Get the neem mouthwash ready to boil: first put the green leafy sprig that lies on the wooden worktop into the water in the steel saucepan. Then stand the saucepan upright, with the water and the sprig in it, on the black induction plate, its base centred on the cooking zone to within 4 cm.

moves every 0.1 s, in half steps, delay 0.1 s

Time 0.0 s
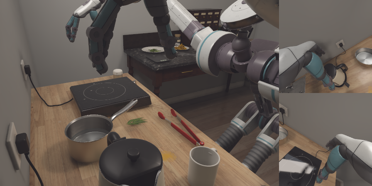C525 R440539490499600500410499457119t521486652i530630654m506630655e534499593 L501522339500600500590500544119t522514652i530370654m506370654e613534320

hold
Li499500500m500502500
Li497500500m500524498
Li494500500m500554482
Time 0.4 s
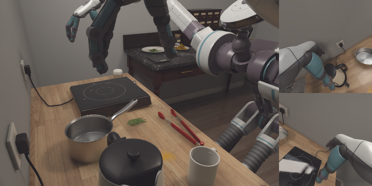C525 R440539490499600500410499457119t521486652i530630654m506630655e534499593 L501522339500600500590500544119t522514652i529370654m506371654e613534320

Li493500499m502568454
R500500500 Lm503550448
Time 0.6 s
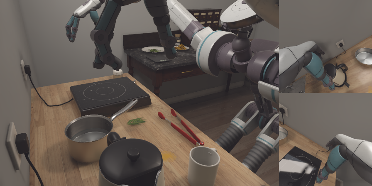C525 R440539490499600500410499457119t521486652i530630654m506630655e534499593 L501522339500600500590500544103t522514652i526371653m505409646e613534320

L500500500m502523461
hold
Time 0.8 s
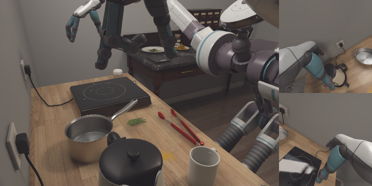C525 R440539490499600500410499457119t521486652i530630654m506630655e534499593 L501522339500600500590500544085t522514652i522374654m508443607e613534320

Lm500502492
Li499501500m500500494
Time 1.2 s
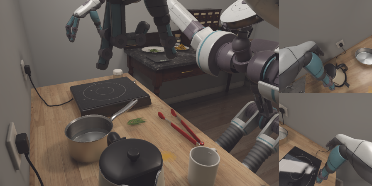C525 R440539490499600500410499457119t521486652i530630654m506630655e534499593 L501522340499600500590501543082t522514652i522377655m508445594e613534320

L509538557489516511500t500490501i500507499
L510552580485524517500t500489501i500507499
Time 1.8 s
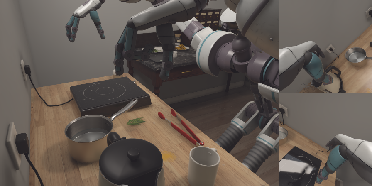C525 R440539490499600500410499457119t521486652i530630654m506630655e533499593 L503537362480597486596522519057t522496653i522392655m508445593e621543316

L513566594482530520500t500490494i502511486
L511566595482530520500t501489487i501504492e512530493
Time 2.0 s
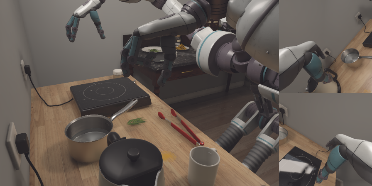C525 R440539490499600500410499457119t521486652i530630654m506630655e533499593 L504544372472594482595530507046t522490653i522401649m508445593e623547314

L511566595484530518500t502490483i501503492
L512566592485530515500t501492494i500503498
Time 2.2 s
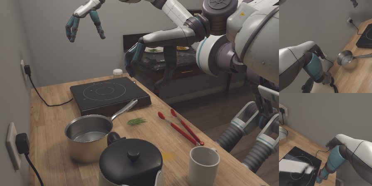C525 R440539490499600500410499457119t521486652i530630654m506630655e534499593 L505551382463590479593537494037t523482645i523404642m508445593e624551313

L511566593483532507500t500492502i502510493m500501497
L508566592482534499500t500499498i500501497m500501500
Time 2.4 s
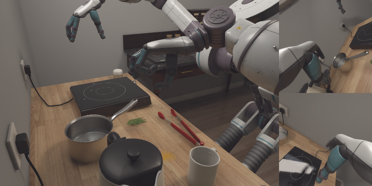C525 R440539490499600500410499457119t521486652i530630654m506630655e534499593 L506557392456587477590541482031t523477640i524406640m508445593e624554313

L508564592482534494500t500498496i500501500m500500499e460508508
L508564592484534494500t501494491i501503498m501500497e455506512
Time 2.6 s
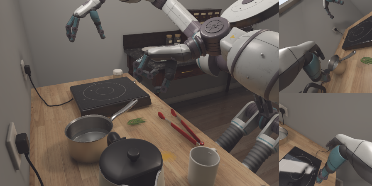C525 R440539490499600500410499457119t521486652i530630654m506630655e534499593 L506564401454586477587538468026t523475640i524410637m508446592e620556314

L510562591482534492500t500502496i500498499m500500501e446504516
L508564592482536492500i500497499m500500502e442506517
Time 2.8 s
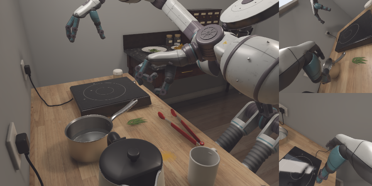C525 R440539490499600500410499457119t521486652i530630654m506630655e533499593 L507571411453585477583533455023t524472635i525411637m509446590e615557315

L507564590482536492500
L506564586482534494500
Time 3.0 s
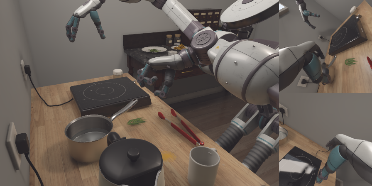C525 R440539490499600500410499457119t521486652i530630654m506630655e533499593 L508578421452585476577527442028t524476634i524408636m508446593e608557317

L501568575482534494500
L493572561482534492500
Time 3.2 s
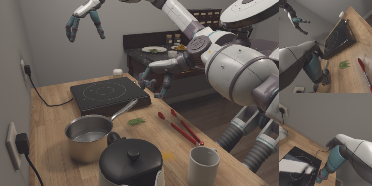C525 R440539490499600500410499457119t521486652i530630654m506630655e534499593 L509585430451584476570521432030t523477635i524407637m508446593e601558320

L478580542484534492500e460518519
L463592520484532492500
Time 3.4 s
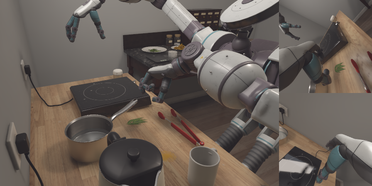C525 R440539490499600500410499457119t521486652i530630654m506630655e534499593 L507593436450584476561514422030t524477635i524407637m508446593e595561323

L457590501486526493500
L459578489489522494500
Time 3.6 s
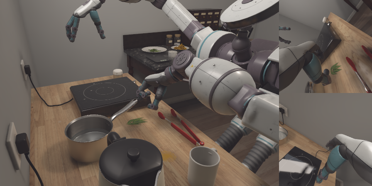C525 R440539490499600500410499457119t521486652i530630654m506630655e534499593 L502605437450584476551506414030t524477635i524407637m508446593e591565325

L466558486491516495500
L475540487495512498500
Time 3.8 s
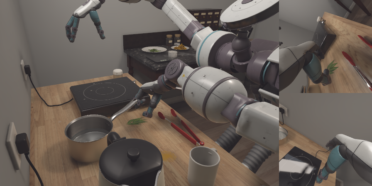C525 R440539490499600500410499457119t521486652i530630654m506630655e534499593 L499611436451584477546502411030t524477635i524407637m508446593e590567325

L485522491497506499500e503502497
L494510496
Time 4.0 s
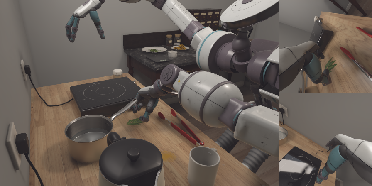C525 R440539490499600500410499457119t521486652i530630654m506630655e534499593 L496615435450584477542500409030t524477635i524407637m508446593e590568325

hold
hold
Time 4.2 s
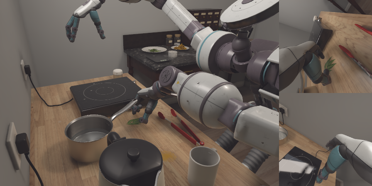C525 R440539490499600500410499457119t521486652i530630654m506630655e534499593 L496615435451584477542500409030t524477635i524407637m508446593e590568325

hold
L499502498
L498504494500502500500
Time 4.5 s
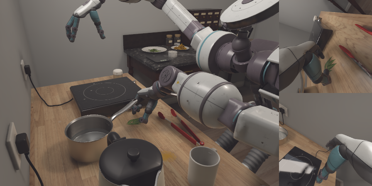C525 R440539490499600500410499457119t521486652i530630654m506630655e534499593 L496615435451584477543500409030t524477635i524407637m508446593e590568325

L497506493
L496506491
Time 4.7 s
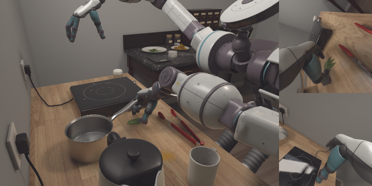C525 R440539490499600500410499457119t521486652i530630654m506630655e534499593 L496615434450584477542500409030t524477635i524407637m508446593e590568325

L497508493
L498508494500502500500
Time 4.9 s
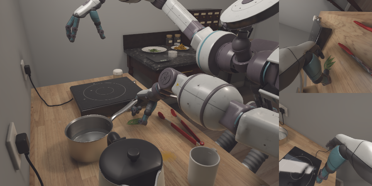C525 R440539490499600500410499457119t521486652i530630654m506630655e534499593 L495616433450584477542500409030t524477635i524407637m508446593e591568325

L499510498
L499510498
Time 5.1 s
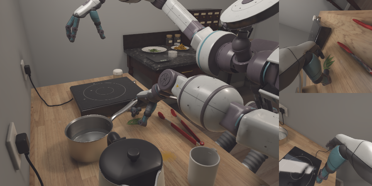C525 R440539490499600500410499457119t521486652i530630654m506630655e534499593 L495617433450584478541500409030t524477635i524407637m508446593e591569324

L500512500
L498510501
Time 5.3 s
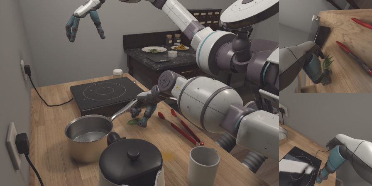C525 R440539490499600500410499457119t521486652i530630654m506630655e534499593 L495618433450584478541500409030t524477635i524407637m508446593e591570324

L498510501
L500514500
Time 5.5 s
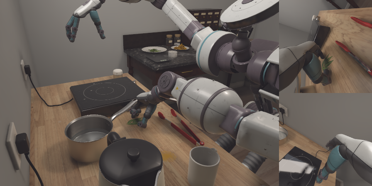C525 R440539490499600500410499457119t521486652i530630654m506630655e534499593 L495619433450584478541500409030t524477634i524407636m508446593e591570324

L499518498
L500500500t501501501
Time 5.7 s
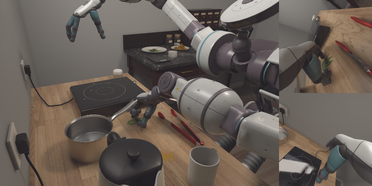C525 R440539490499600500410499457119t521486652i530630654m506630655e534499593 L495619433450584478541501409030t523477634i524407636m508446593e591571324

hold
Li500499501
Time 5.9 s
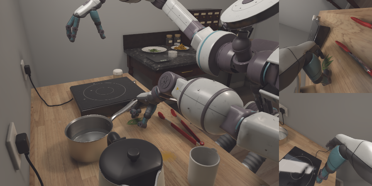C525 R440539490499600500410499457119t521486652i530630654m506630655e534499593 L495618433450584478541501409031t524477635i524406637m508446593e591571324

hold
hold
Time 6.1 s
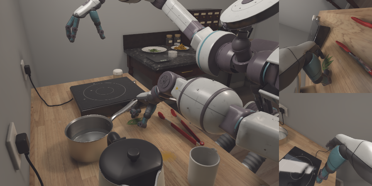C525 R440539490499600500410499457119t521486652i530630654m506630655e533499593 L495618433450584478541500409031t524477635i524407637m508446593e591571324

hold
L500506500
L500510500
Lt500496498i500503498
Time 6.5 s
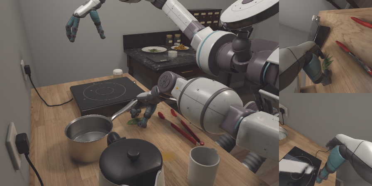C525 R440539490499600500410499457119t521486652i530630654m506630655e534499593 L495618433450584478541500409031t524477635i524406637m508446593e591571324

L500510500t501495498i501505498
Li501505499
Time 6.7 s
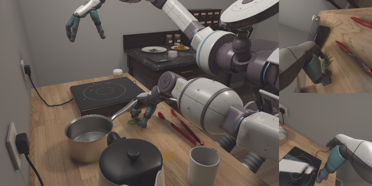C525 R440539490499600500410499457119t521486652i530630654m506630655e534499593 L495619433450584478541501409030t524477635i524406636m508446593e591571324

L500508500i501505500
L502510499t500496500
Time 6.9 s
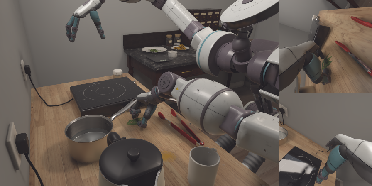C525 R440539490499600500410499457119t521486652i530630654m506630655e534499593 L495619433450584478541501409026t524473633i525409635m508446593e591571324

Li501505500
hold
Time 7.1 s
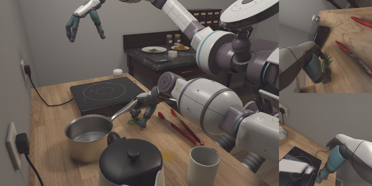C525 R440539490499600500410499457119t521486652i530630654m506630655e534499593 L495619433450584478541501409024t524472633i525410635m508446593e591571324

Lt500498500
Lt500502500i500501500
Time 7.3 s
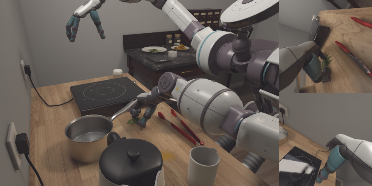C525 R440539490499600500410499457119t521486652i530630654m506630655e534499593 L495619433450584478541501409022t524470633i525410635m508446593e591571324

Lt500499499i500503499m500500498
Lt501497499i501505499m500501496
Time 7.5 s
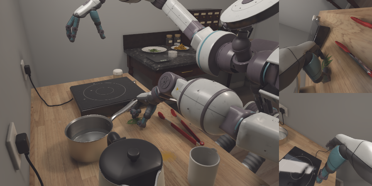C525 R440539490499600500410499457119t521486652i530630654m506630655e533499593 L495619433450584478541501409022t524470633i525410635m508446593e591571324

L501510497i501506499
L504510500501500493500m500500496
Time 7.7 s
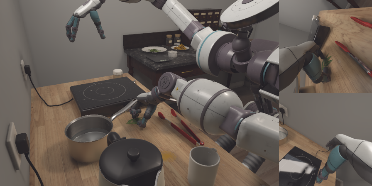C525 R440539490499600500410499457119t521486652i530630654m506630655e533499593 L495619433450584478541501409022t524470633i525410634m508446591e591571324

L512510504508500482500m500500496
L518510506510500472500t501496499m501500496
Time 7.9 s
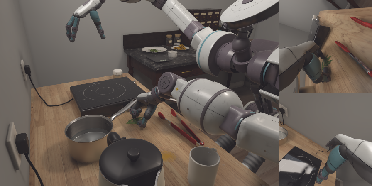C525 R440539490499600500410499457119t521486652i530630654m506630655e534499593 L495619433451585479541501409021t524471633i525411634m508446589e591571324

L520510507513500469500m501500496
L521510509513502469500m500500496
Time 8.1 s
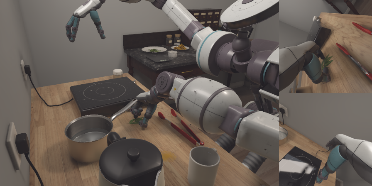C525 R440539490499600500410499457119t521486652i530630654m506630655e534499593 L497619434459590483541501409022t524471633i525411634m508446586e591570324

L520510507513502469500
L520512507513500469500t500498500i500502501m500499497
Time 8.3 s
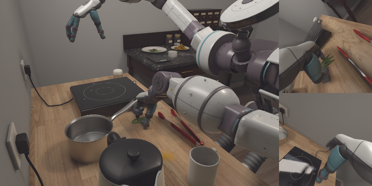C525 R440539490499600500410499457119t521486652i530630654m506630655e534499593 L500620435472595489541501409021t524471633i525412634m509446583e590570325

L518512508514500470500
L516510506510500476500t501498500m500499501
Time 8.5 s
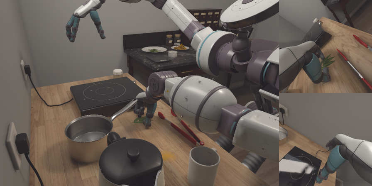C525 R440539490499600500410499457119t521486652i530630654m506630655e534499593 L502620436480598492541502409021t524471632i525412634m509446582e590570325

hold
hold
